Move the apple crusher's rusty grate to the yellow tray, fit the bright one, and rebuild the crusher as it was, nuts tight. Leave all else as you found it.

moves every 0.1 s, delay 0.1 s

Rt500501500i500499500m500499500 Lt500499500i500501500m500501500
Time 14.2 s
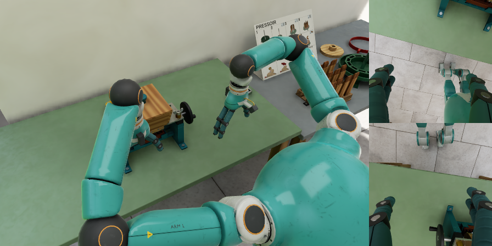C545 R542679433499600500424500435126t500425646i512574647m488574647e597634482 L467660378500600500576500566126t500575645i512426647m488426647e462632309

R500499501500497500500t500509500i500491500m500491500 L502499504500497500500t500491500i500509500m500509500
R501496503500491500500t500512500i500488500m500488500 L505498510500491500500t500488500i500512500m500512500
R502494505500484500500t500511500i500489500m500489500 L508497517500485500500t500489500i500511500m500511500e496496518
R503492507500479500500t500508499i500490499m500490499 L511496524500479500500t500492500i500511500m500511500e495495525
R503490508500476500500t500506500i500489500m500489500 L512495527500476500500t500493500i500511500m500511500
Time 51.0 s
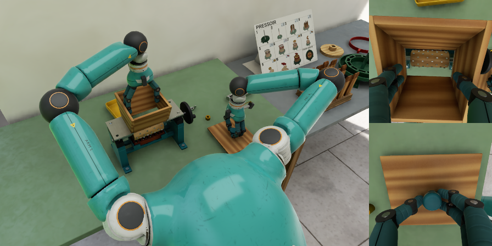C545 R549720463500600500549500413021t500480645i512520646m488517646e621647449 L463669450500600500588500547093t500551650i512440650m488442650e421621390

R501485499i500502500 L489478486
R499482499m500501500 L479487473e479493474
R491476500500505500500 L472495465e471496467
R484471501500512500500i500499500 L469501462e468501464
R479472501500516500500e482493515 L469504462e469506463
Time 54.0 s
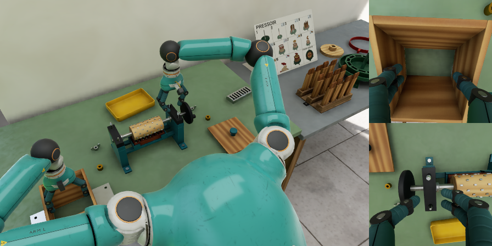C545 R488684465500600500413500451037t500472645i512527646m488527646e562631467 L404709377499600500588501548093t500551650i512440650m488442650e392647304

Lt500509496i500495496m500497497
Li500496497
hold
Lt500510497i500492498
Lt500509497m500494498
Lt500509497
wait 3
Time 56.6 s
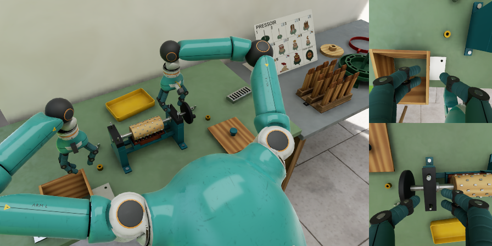C545 R488684465500600500413500451037t500472645i512527646m488527646e563631467 L416688399500600500588500548035t500526645i512474647m488475646e388638327

L522486541
L523490542500500501500
L523495543
L523499544e516491546
L522501542e517493541
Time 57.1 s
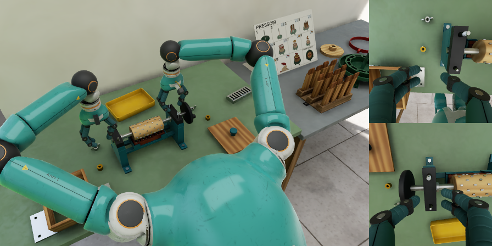C545 R488684465500600500413500451037t500472645i512527646m488527646e562631467 L427683420500600499588501547036t500527645i512474647m488474646e393631355

L517503533501500500500e514497531
L511505522
L505503511
hold
hold
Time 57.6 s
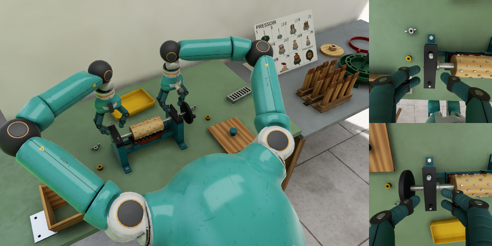C545 R488684465500600500413500451037t500472645i512527646m488527646e563631467 L435684436500600500588500548036t500527645i512474647m488474646e399629370

L500500499
R500502500 L500502500
R501510499 L500509500
R502517499 L499517500
R501518500 L499519500
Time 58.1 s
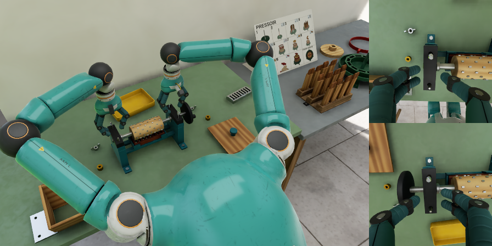C545 R489687465500600500413500451037t500472645i512527646m488527646e563632468 L435687436500600500588500547036t500527645i512474647m488474646e399630370

R500515500 L500515499
R500510500 L500510499
R500507500 L500506500
L500504500
hold
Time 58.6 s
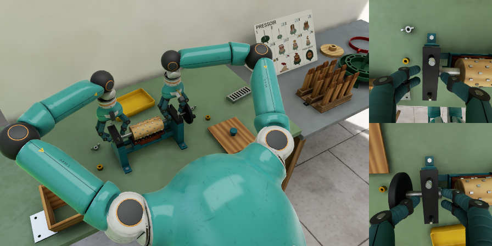C545 R489694465500600500413500451037t500472645i512527646m488527646e563635469 L435694436500600500588500548036t500527645i512474647m488474646e398633371

R500500499 L500500500
hold
R500500500t500503500i500496500m500497500 Lt500496500i500504500m500504500
Rm500496500 Li500505500m500505500
R500501500t500504500i500496500 L500501500t500496500i500505500
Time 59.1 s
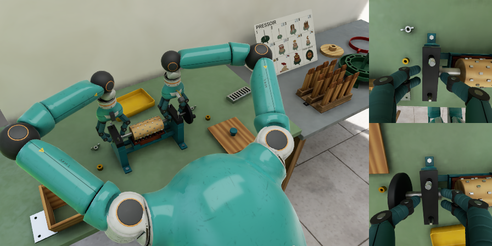C545 R489694465500600500413500451035t500474645i512525646m488526646e563635469 L435694436500600500588500548033t500525645i512475647m488475646e398633371

Rt500504501i500496501m500496501 Lt500496500i500505500m500505500
R500500500i500496501m500496501 L500500500t500496500i500505500m500505500
Rt500504500i500495500m500496500 Lt500499500i500501500m500505500
Rt500501500i500499500m500494500 Lt500496499i500504499m500503499
Rt500505498i500495498m500496498 Lt500487495i500510496m500509496
Rt500507498i500493498m500495498 Lt500478491i500517494m500515494
